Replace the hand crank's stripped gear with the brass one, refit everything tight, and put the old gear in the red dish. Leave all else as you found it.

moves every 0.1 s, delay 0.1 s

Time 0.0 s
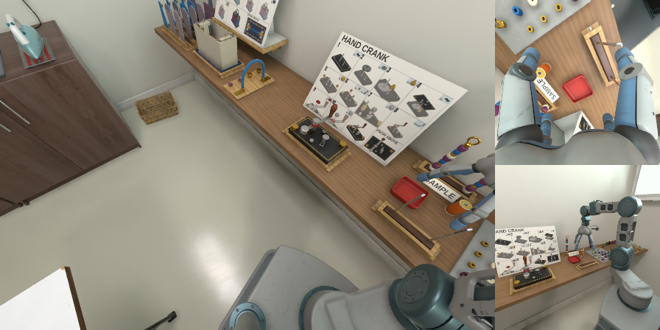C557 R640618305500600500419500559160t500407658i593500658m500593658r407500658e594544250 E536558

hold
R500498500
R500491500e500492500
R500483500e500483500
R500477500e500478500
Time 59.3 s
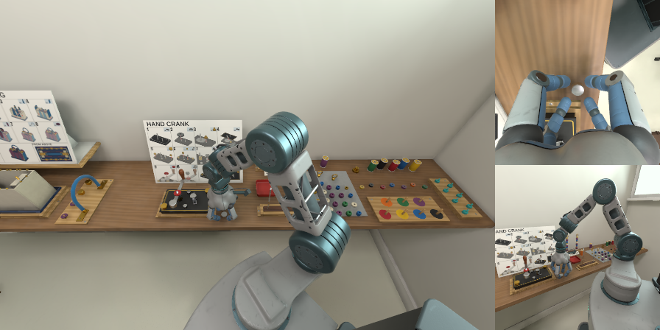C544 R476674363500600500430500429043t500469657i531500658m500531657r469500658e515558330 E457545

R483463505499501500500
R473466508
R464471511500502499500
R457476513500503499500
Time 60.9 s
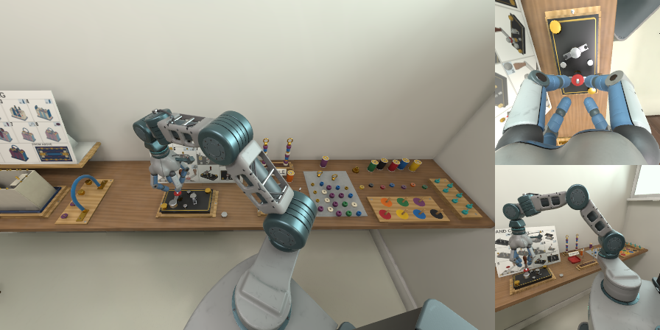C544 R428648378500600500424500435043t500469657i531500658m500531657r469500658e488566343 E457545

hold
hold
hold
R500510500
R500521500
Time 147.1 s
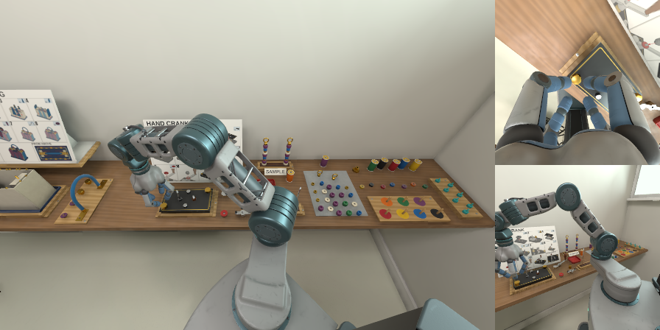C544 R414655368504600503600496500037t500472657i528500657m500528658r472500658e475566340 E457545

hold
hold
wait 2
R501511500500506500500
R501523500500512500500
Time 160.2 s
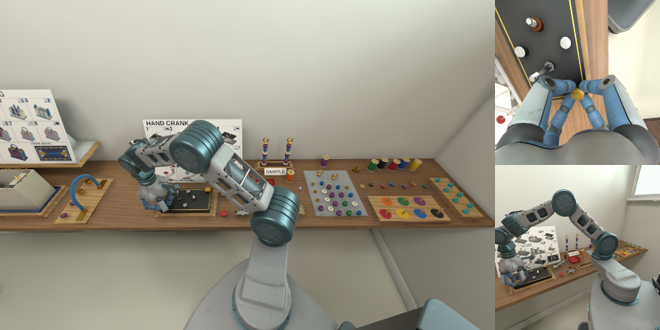C544 R415669368503600502425504434017t500482657i518500656m500519657r482500657e471571342 E457545

R500499499499448499500
R500499499499448498500e499502499
R500499499499459498500
R500499499499480499500
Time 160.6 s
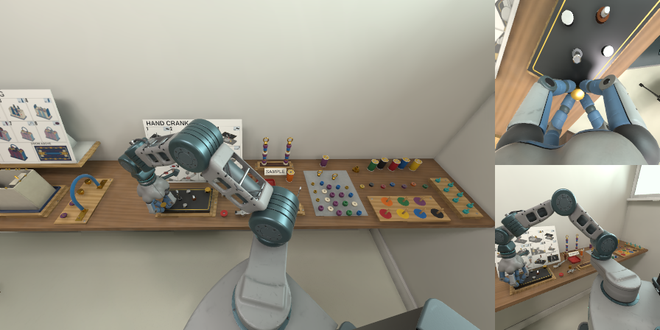C544 R415669368503600502493503400017t500482657i518500656m500519657r482500656e471571342 E457545

hold
R500499499501499500500
hold
hold
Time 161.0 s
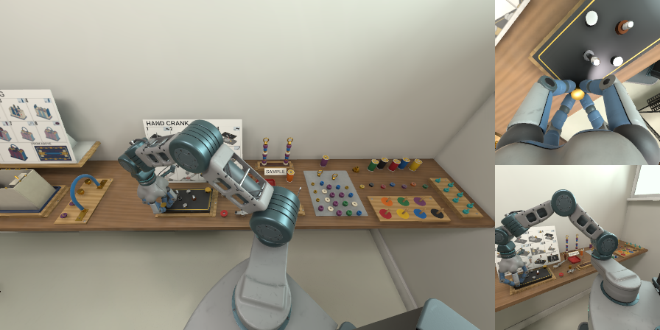C544 R414670368503600502511502401017t500482657i518500657m500519657r482500656e471571342 E457545

hold
Rt500513493i482499490m500481490r518499490
Rt500499500i499500500m500499500r501500500
Rt500498500i502500500m500502500r498500500
Rt500497500i504500500m500504500r496500500
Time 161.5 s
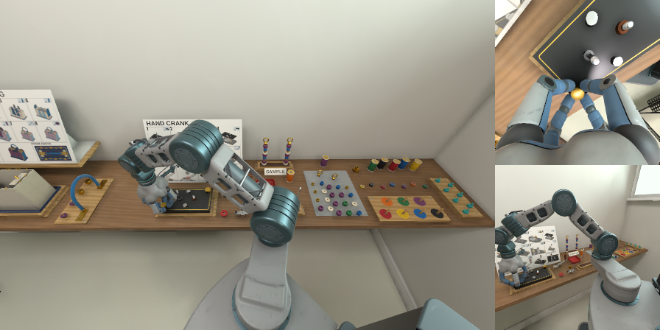C544 R414669368503600503511502401019t500481658i519500657m500519657r481500657e471571342 E457545

Rt500492499i508500499m500508499r492500499
Rt500491499i509500500m500508500r491500500
Rt500494499i504500500m500505500r495500500
Rt500499500r499500501
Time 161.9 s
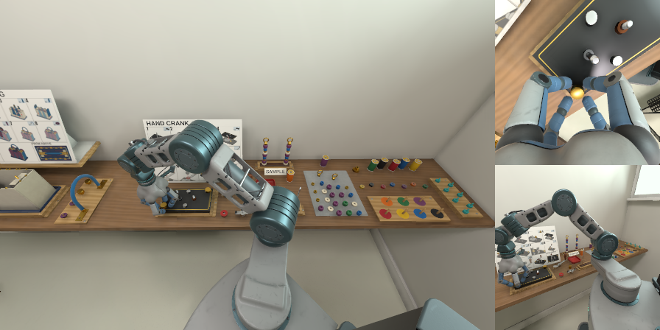C544 R414669368503600503511503401036t500472657i528500657m500527657r472500657e471571342 E457545

R501496500
R501488500
R500486500500512500500
R500492500501533501500
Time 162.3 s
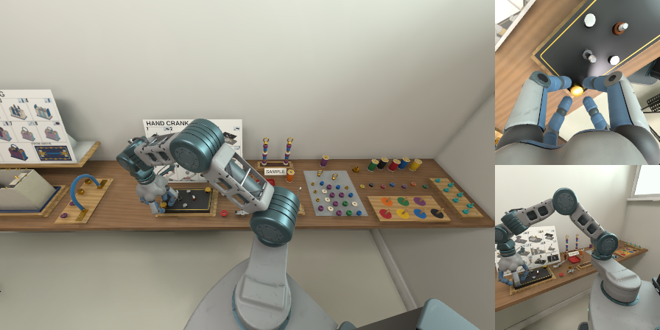C544 R415666368503600503509503400037t500472657i528500657m500528657r472500657e472570341 E457545

R500498500501547501500
R500500500501551501500e500503501
R500500501502552501500
R500500501502553501500
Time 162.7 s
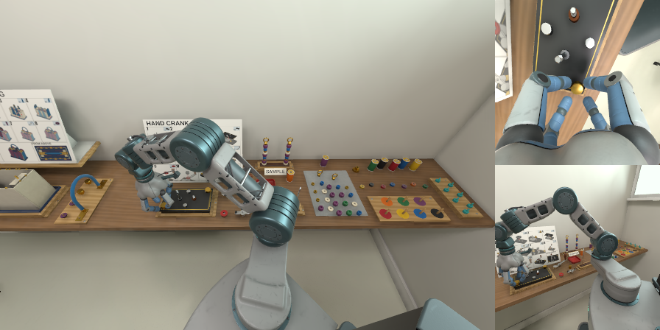C544 R415665368504600503445504417037t500472657i528500657m500528657r472500657e472569341 E457545

R500500499502552502500
R500500500501552502500
R500500500501552502500e502502501
R500500500502552501500
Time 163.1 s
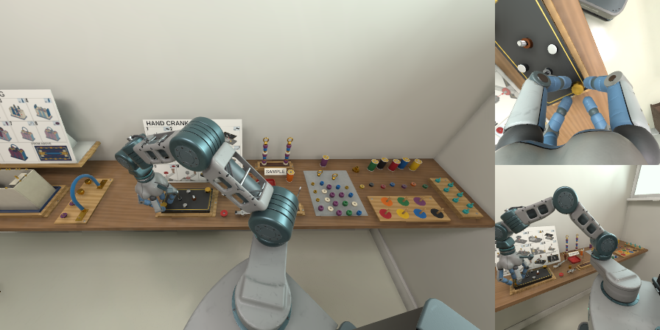C544 R414665368503600503404504471037t500472657i528500657m500528657r472500657e472568341 E457545

R501500500502552501500
R500500500501552501500
R500500500501553502500
R500500500502553502500e501503500
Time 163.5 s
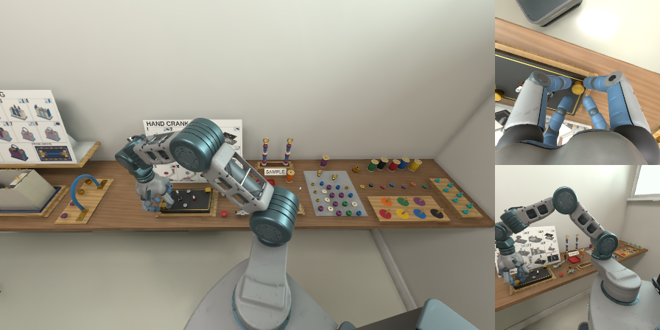C544 R415665368504600502416502555037t500472657i528500657m500528657r472500657e472569341 E457545

R500500500502552501500
R500500500502552501500
R500500500502552502500
R500500500502552502500
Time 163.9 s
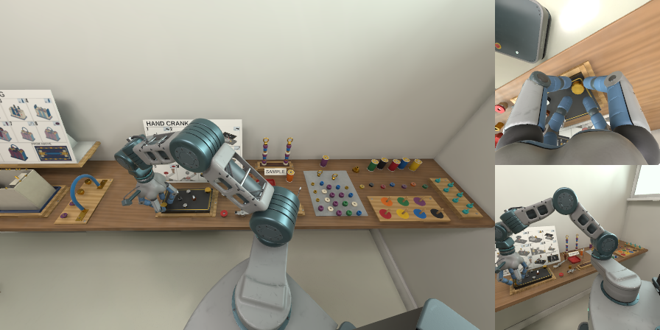C544 R415665368504600503479498598037t500472657i528500657m500528657r472500657e472569341 E457545

R500499500501552502500
R500500500501552502500e502502501
R500500500502552501500
R501500500502552501500
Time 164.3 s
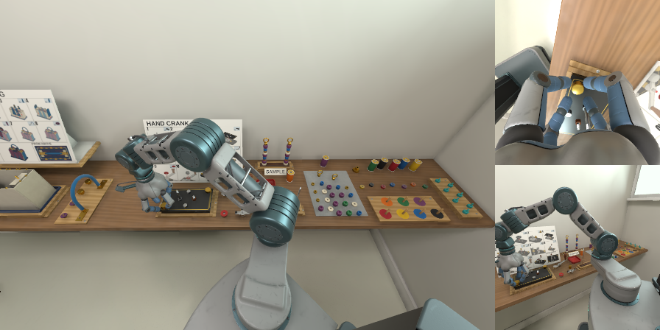C544 R415665368503600502553496584037t500472657i528500657m500528657r472500657e472569341 E457545

R500500500502552501500
R500500500502553502500e501502500
R500500500502553502500
R500500500502552501500
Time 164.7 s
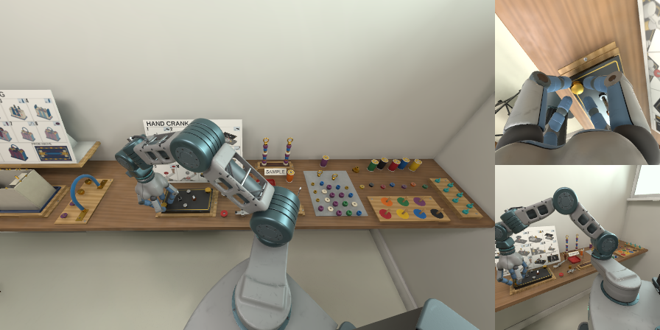C544 R415665368504600503595496532037t500472657i528500657m500528657r472500657e472569341 E457545

R500504500501540501500
R500512500501520501500
R501513500
R500507500500500500500
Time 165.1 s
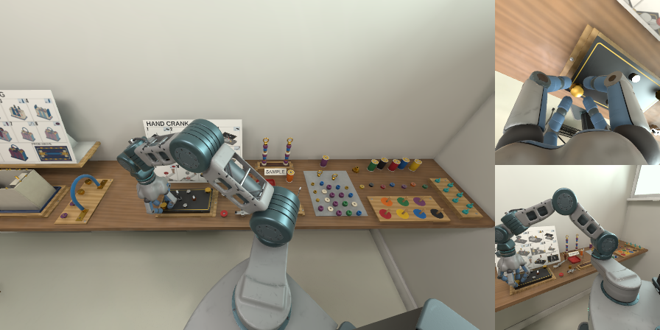C544 R415668368503600503597497476037t500472657i528500657m500528657r472500657e472570342 E457545

hold
R500500500
hold
Rt500504500i496500500m500496500r505500500
hold
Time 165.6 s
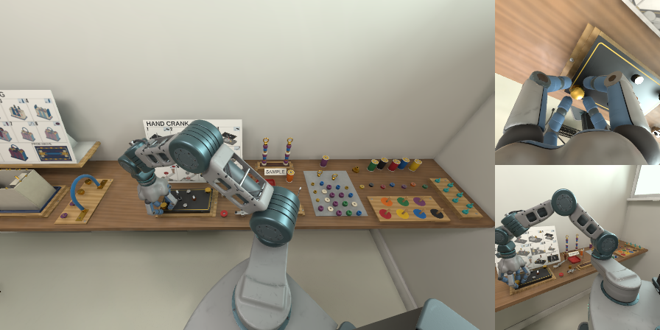C544 R415670368503600503597497476037t500472657i528500657m500528657r473500657e471571342 E457545

Rt500504500m500496500r505500500
Rt500504500i496500500m500496500r505500500
Rt500504500m500496500r505500500
Rt500504500i496500500m500496500r505500500
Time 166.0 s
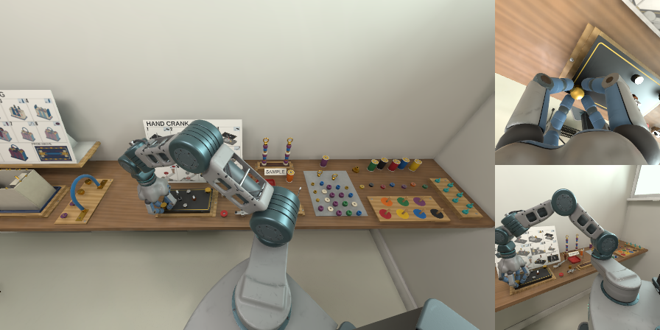C544 R415670368503600503597497476027t500477657i524500657m500524657r478500657e471571342 E457545

Rt500499500i496500500m500496500r500500499
Rt500499500i501500500m500496500
Rt500509496i488500494m500488494r515500493
Rt500517492i477500487m500478487r526500487
R499500500500488500500i478500488
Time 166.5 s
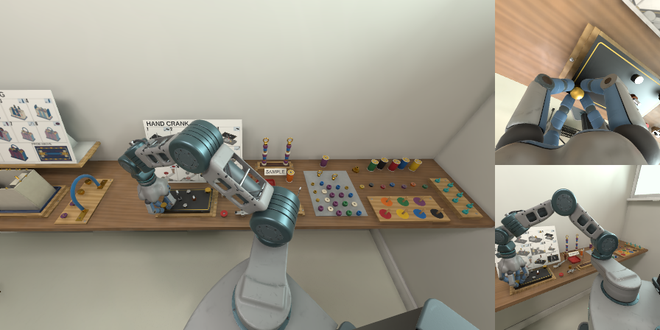C544 R415670368503600503597497476022t500478657i521500657m500519657r480500657e471571342 E457545

R500499501499468499500t500517491i475500486m500477486r526500485
R500499501498453499500t500518491i474500485m500475485r527500484e501502501
R500499500498448498500t500520489i471500482m500472482r531500481
R500499500499448499500t500521488i469500480m500469479r534500478
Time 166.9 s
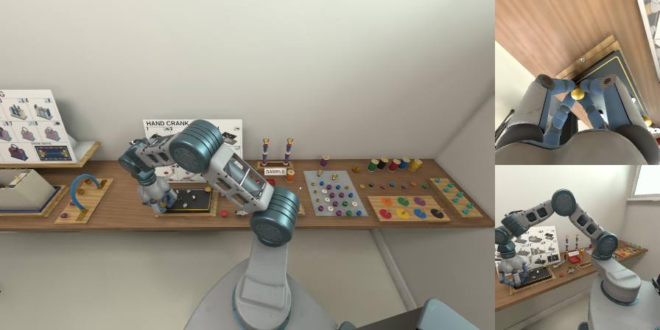C544 R415670368503600502599496516019t500481656i520500656m500518657r482500657e471571342 E457545

R500499500499448499500t500522487i467500478m500467477r535500476
R500499500498447499500e502501500
R500499500498447498500
R500499500498448498500
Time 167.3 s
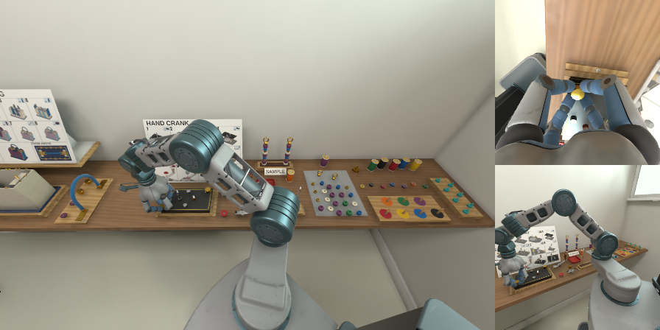C544 R415669368503600503550496586018t500481656i519500656m500518657r482500657e471570342 E457545

R500499500498448498500
R500499500498447499500
R500499499498447499500e502503500
R500499499498448498500
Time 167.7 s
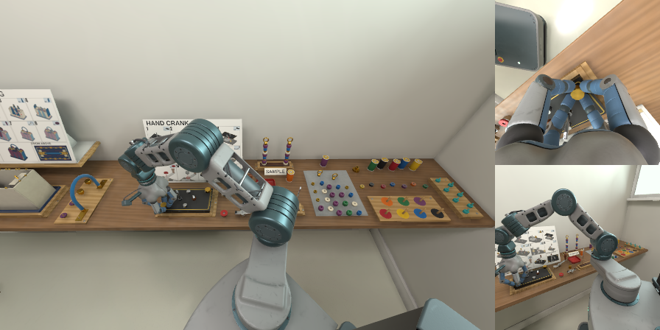C544 R415669368503600503475498597018t500481656i519500656m500518656r482500657e471570342 E457545

R500499499498448498500
R500499499498448498500
R500499499498447498500t500521488i468501479r536501475
R500499499499447498500
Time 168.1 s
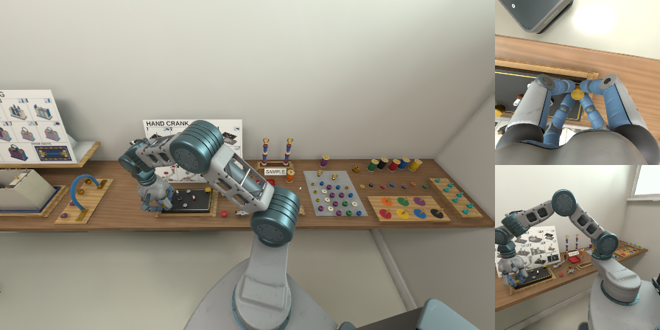C544 R414670368503600502415501552018t500481656i519500656m500518656r482500657e471571342 E457545

R500499499499448498500e501501498
R501499499498448498500i468501479r536501475
R501499499498448498500i468501479m501468478r536501475
R501499499498448498500i468501479r536501475
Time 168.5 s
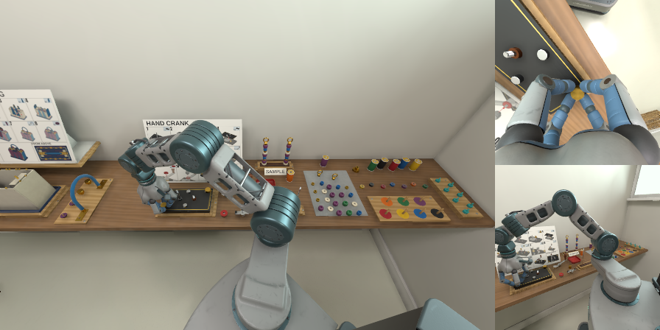C544 R414669368503600503401503486018t500481656i519500656m500518656r482500657e472571342 E457545

R501499499499447498500i468501479r536501475
R501499499499447498500i468501479r536501475e499501499
R501499500498447498500i469501480r536501475
R501499500498448498500i469501480r536501475
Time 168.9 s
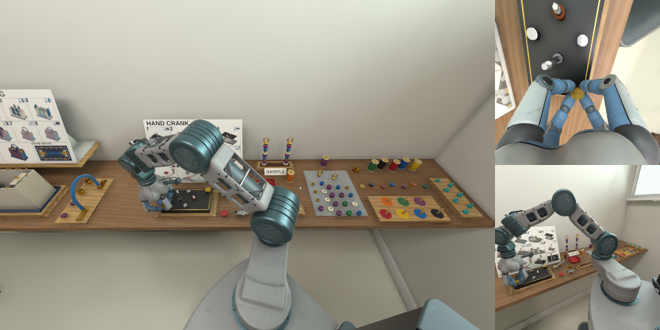C544 R414669368503600503447504415018t500481656i519500656m500518656r482500657e471571342 E457545

R501499501498448498500i468501480r536501475
R501499501499459499500i468502479m501469479r536501475
R501499501500480499500i468502479m501469479r536501475
Ri468502479m501469479r536502475
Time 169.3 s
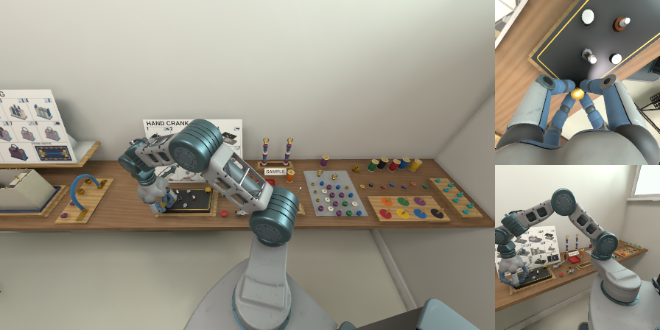C544 R414669368503600502510502400018t500481656i519500656m500518656r482500657e471570342 E457545

Ri468502479m501469479r536502475
Ri468502479m501469479r536502475
Rt500511494i483501491m500483491r520501489
Rt500501500i501500500m500501500r501500500
R501499500t500498500i502500500m500502500r498500500
Rt500496500i504500500m500503500r496500500
R500500500t500493500i506500500m500506500r492500499
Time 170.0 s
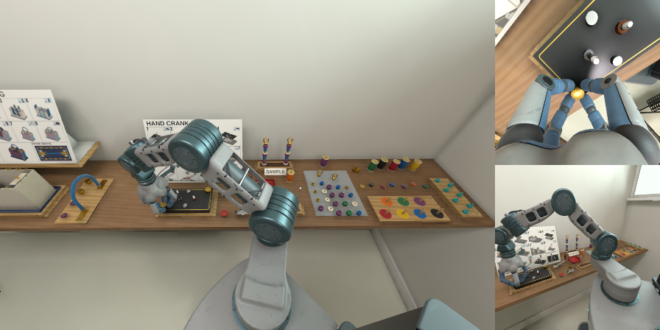C544 R415669368503600502511502401022t500479657i521500657m500520657r480500658e471570342 E457545

Rt500493500m500507500r492500499
Rt500496501r494500500
Rm500503501r498500501
R500495500e503500499
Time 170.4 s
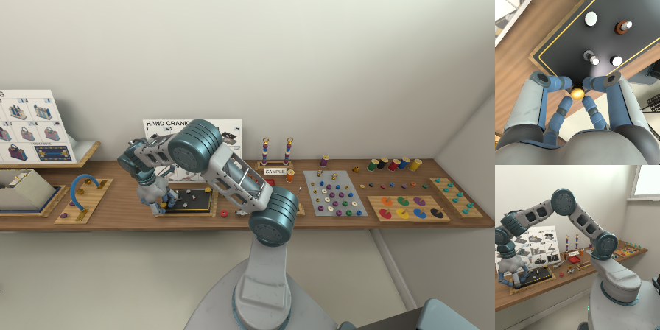C544 R415669368504600503511502401036t500472657i527500657m500527657r472500657e471570342 E457545

R500488500e506499498
R501486500500511501500
R500492500501532501500
R500498500501547501500
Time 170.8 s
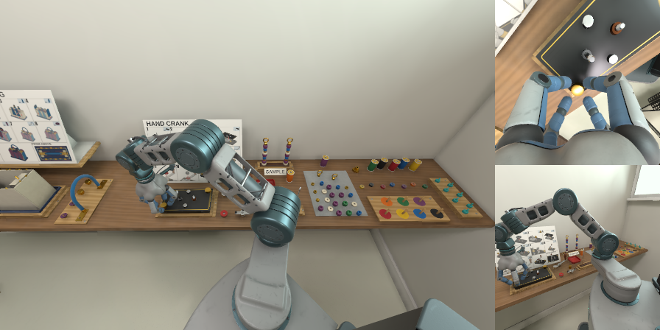C544 R414666368503600503504503400037t500472658i527500657m500528658r472500658e472570341 E457545

R500500500502552501500
R500500500502552501500
R499500499502552501500e500501499
R500500500501552502500
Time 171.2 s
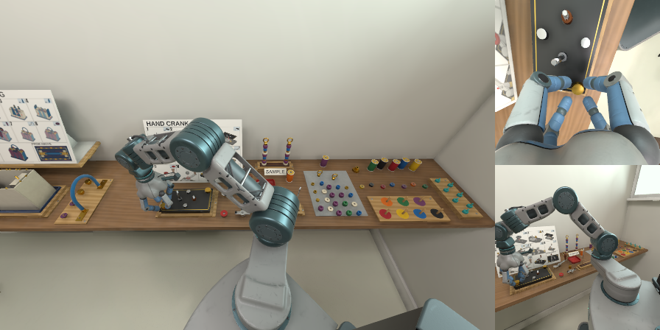C544 R415665368504600503437505423037t500472658i527500657m500528658r472500658e472569341 E457545

R501500500501552502500
R500500500502553501500
R499500500502553501500e499504500
R500500500502552501500
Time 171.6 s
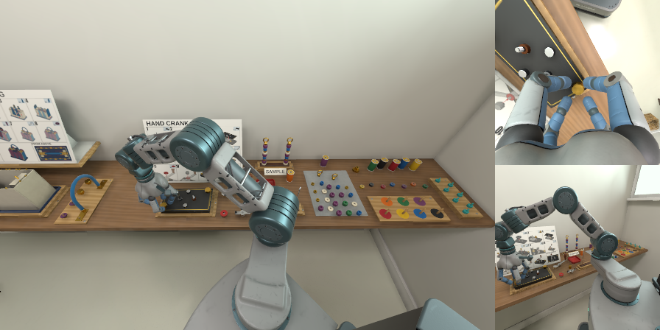C544 R415665368503600503402504480037t500472658i527500657m500528658r472500658e472569341 E457545

R501500500501552502500
R499500500501552502500
R500500500502552502500
R501500500502552501500
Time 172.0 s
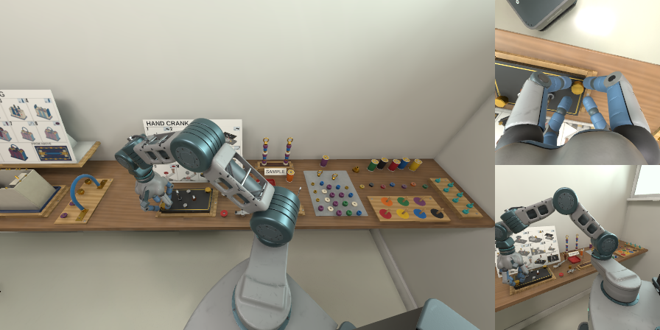C544 R414665368504600502422501563037t500472658i527500657m500528658r472500658e472569341 E457545

R500500500502552501500e502502499
R500500500502552502500
R501500500502552502500
R500499500501552502500
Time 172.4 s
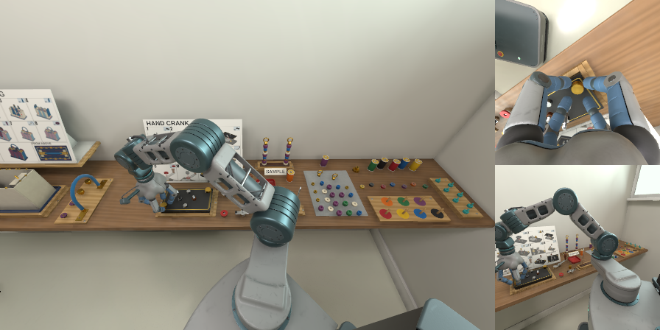C544 R415665368504600503479498598037t500472658i527500657m500528658r472500658e473569341 E457545

R499500500501552501500
R500500500502552501500e499502500
R500500500502553501500
R501500500502553502500
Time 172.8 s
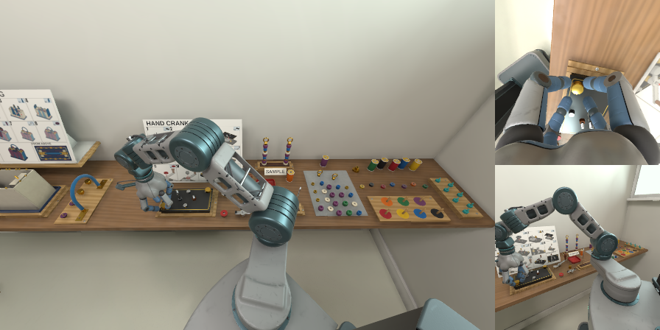C544 R415665368504600503561496579037t500472658i527500657m500528658r472500658e472569341 E457545

R500500500502552502500
R500500500502552502500e501502500
R500500500502552501500
R500504500501541501500
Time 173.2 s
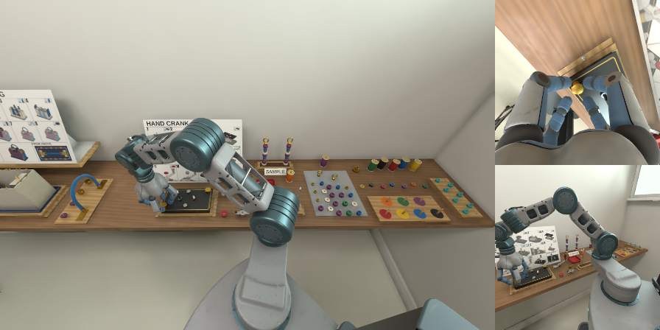C544 R415665368503600503599496513037t500472658i527500657m500528658r472500658e473569341 E457545

R500512500501520501500
R500514500
R500507500500500500500
R500501500
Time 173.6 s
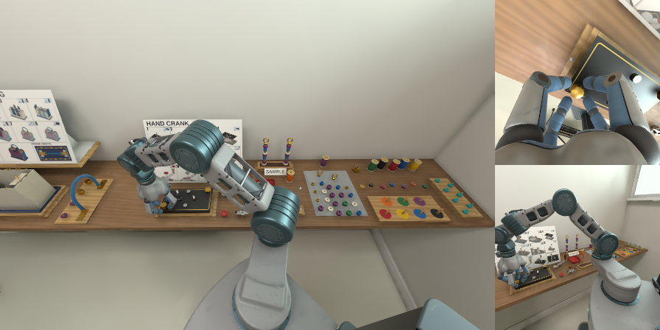C544 R415668368503600503597497476037t500472658i527500657m500528658r472500658e471571342 E457545

hold
hold
Rt500505500i496500501m500495500r506500500
hold
R500500500t500505500i496500501m500494500r506500500
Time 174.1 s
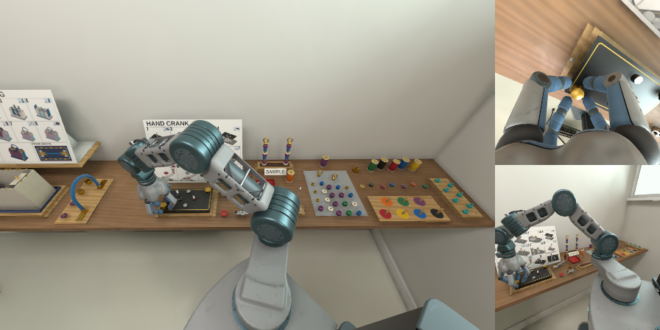C544 R415669368503600503597497476037t500472658i527500657m500528658r472500658e471571342 E457545

Rt500505500i494500500m500494500r506500500
Rt500505500i494500500m500494500r506500500
Rt500506500i494500500m500494500r506500500
Rt500505497i492500496m500492496r508500496
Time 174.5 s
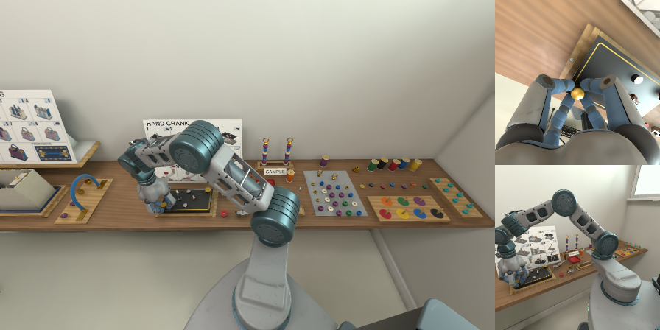C544 R415669368503600503597497476022t500479658i521500658m500521658r480500658e471571342 E457545

Rt500514492i478500487m500479487r522500487
Rt500522487i467500478m500467478r534500477
Rt500523486i465500476m500465476r536500475
R500499500500489500500
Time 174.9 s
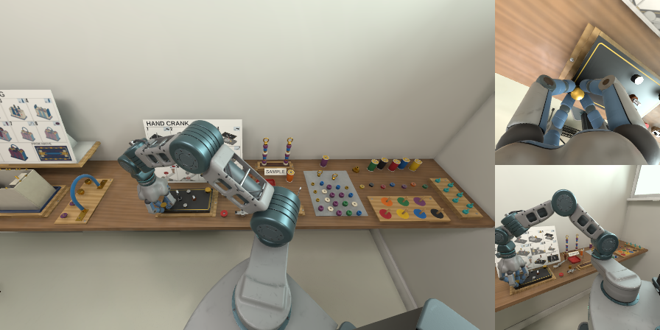C544 R415669368504600503597497476018t500481657i519500657m500519657r482500658e471571342 E457545

R500499500499468499500
R500499500498453499500
R500499500498448499500e502501500
R500499500498447499500
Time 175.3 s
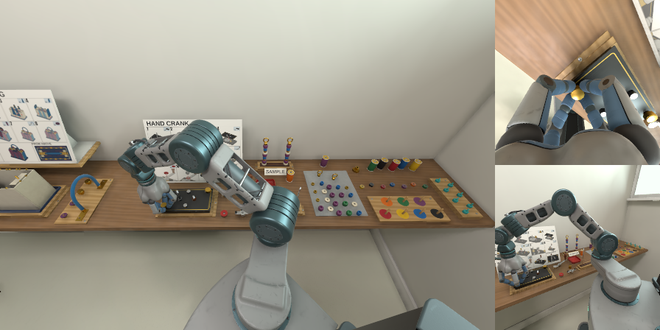C544 R415670368503600502599496516017t500482656i519500657m500518657r482500657e471571342 E457545

R500499500499447498500
R500499500499448498500
R500499500498448499500e500502501
R500499500498448499500
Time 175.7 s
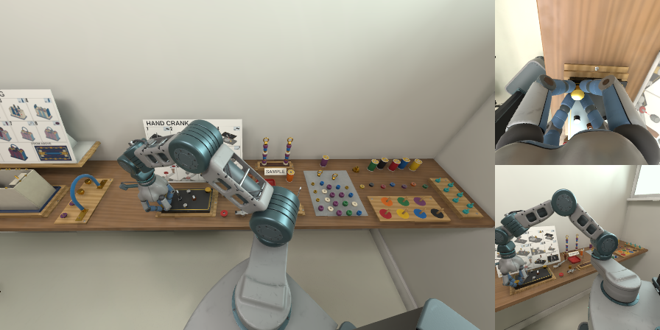C544 R415669368504600503559495581017t500482656i518500657m500518657r482500657e471570341 E457545

R500499500498448498500
R500499500498447498500
R500499500498447498500
R500499500498448498500e500503500
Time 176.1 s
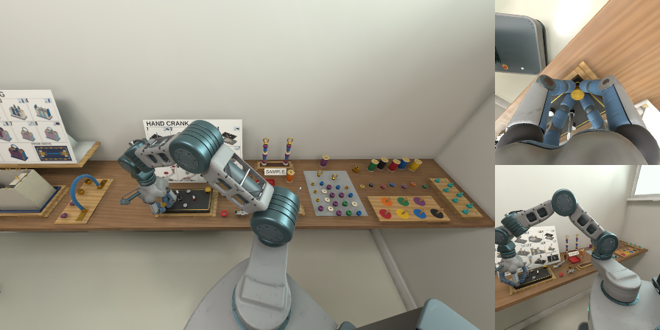C544 R415670368503600503485498599017t500482656i518500657m500518657r482500658e472571342 E457545

R500499500498448498500
R500499500498448498500
R500499500498448498500
R500499500498447498500
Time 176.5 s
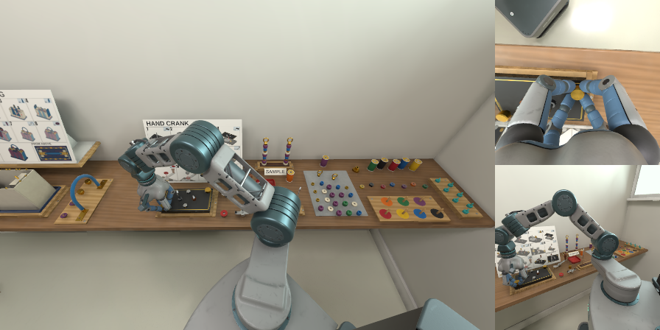C544 R414669368503600502420501560017t500482656i518500657m500518657r482500658e471571342 E457545

R500499500499447498500e499503499
R500499500499448498500
R500499500499448498500
R500499500498448498500
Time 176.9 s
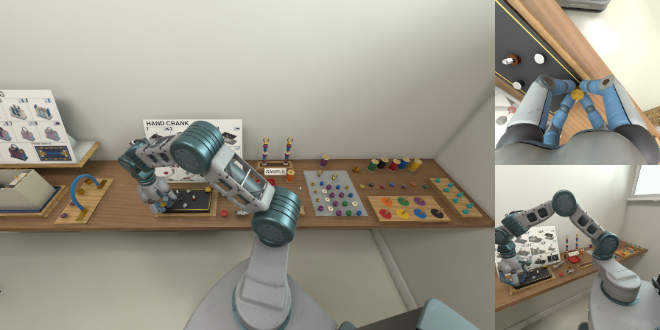C544 R414669368503600503401503486017t500482656i518500657m500518657r482500658e472571342 E457545

R500499500498448498500
R500499500499448498500
R500499500499447499500e501502499
R500499500499447499500
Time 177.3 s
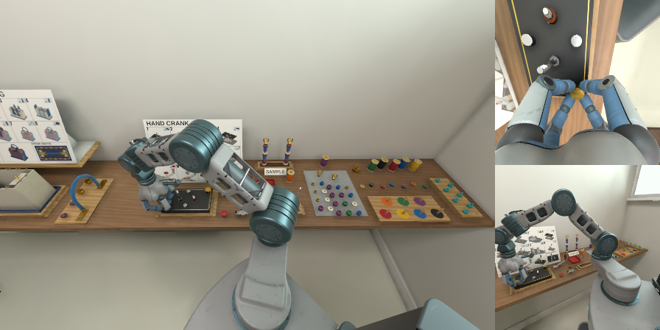C544 R415669368503600502439504421017t500482657i518500657m500518657r482500657e471571342 E457545

R500499500499448498500
R500499500499459498500
R500499500500480499500
hold
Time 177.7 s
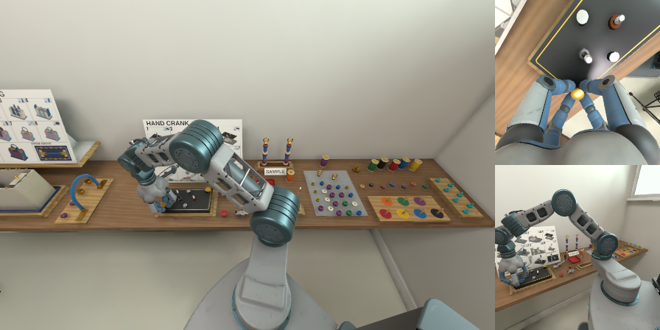C544 R415669368504600502506502400017t500482657i518500657m500518657r482500657e471571342 E457545

hold
R500499500500500500500
hold
Rt500511494i481500490m500482490r520500489
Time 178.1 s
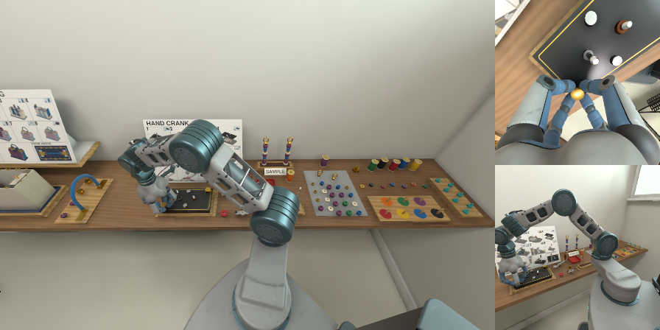C544 R415669368503600502511502401017t500482657i518500657m500518657r482500657e471571342 E457545

Rt500499500i501500500m500499500r501500500
Rt500498500i502500500m500502500r498500500
Rt500496500i504500500m500504500r496500500
Rt500493499i507500499m500507499r491500499
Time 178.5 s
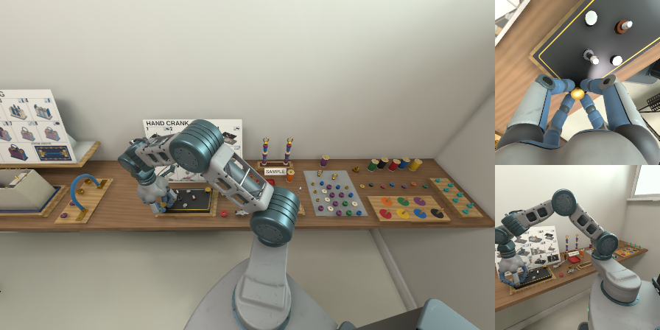C544 R414669368503600502511502401021t500480657i520500658m500520657r481500658e471571342 E457545

Rt500493500i507500499m500508499
Rt500496501i504500500m500505500r495500500
hold
R500495500
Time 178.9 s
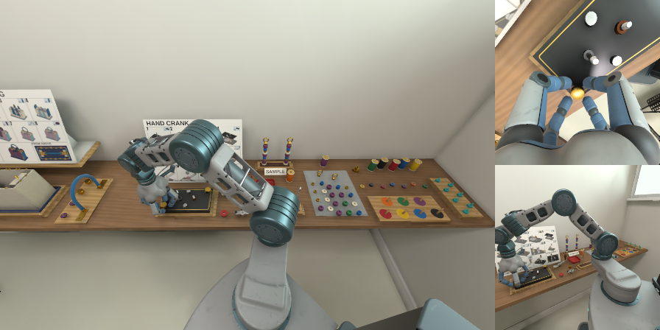C544 R414669368503600502511502401035t500473657i527500657m500527657r473500657e471571342 E457545

R500488500
R500486500501512500500
R500492500501532501500
R500498500501547501500e503502500
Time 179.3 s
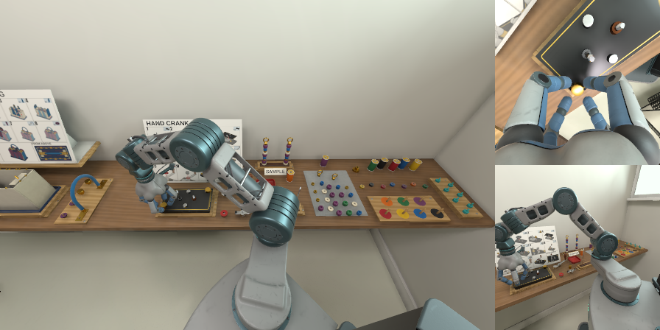C544 R414666368503600502509502400037t500472658i528500657m500528657r472500658e472569341 E457545

R501500500502552501500
R501500500502552501500
R499500500502552501500
R500501500501552501500
